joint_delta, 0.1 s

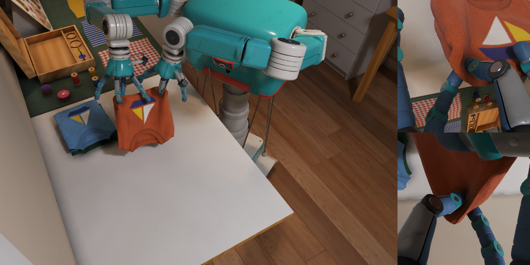R joints 94 49 -59 93 86 -87 34, 547 -125 253, 36 19 -91, 79 47 40, 4, tips 0 -7 124, 84 0 118, 0 11 124, -75 0 122. L joints 116 32 -79 89 -73 75 101, 443 -47 252, 17 -22 -96, 94 33 9, 3, tips 0 9 124, 76 0 122, 0 -7 124, -75 0 122. Torso joints 369. Base. Camera 1044 495 982, -54 -36 -76, -56 83 0

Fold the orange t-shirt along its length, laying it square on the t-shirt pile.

R508469498473498503481496t500514492i501500500m500480488r500500500 L498527496528497499526497t500487493i499500500m500519488r500500500 B501502478
